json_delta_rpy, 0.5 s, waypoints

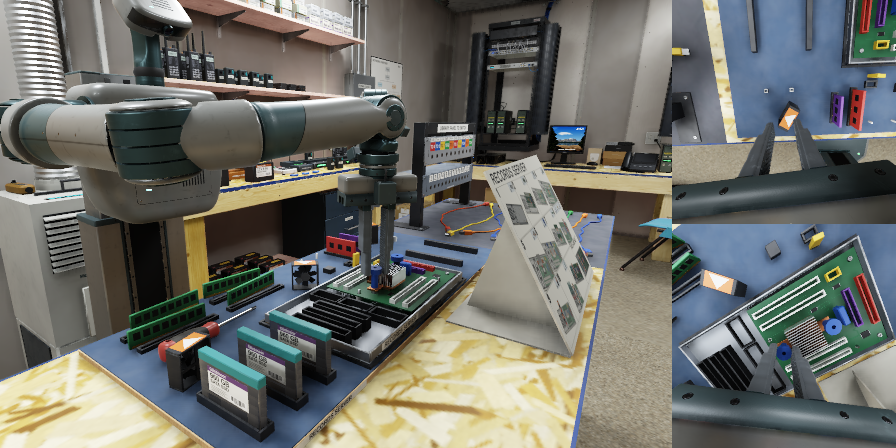R 624 91 76, 0 0 -100, 57 82 0, 24. L 404 405 116, 0 0 -100, 16 -99 0, 32. Camera 993 -475 325, -61 75 -24, 78 63 0

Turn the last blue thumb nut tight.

{"right": {"position": {"x": 0.0, "y": 0.1, "z": 1.9}, "rotation": {"roll": -0.1, "pitch": 0.1, "yaw": -17.1}, "grip": 0.00}, "left": {"position": {"x": -0.2, "y": 0.0, "z": 0.1}, "rotation": {"roll": 0.1, "pitch": 0.0, "yaw": -0.1}}}
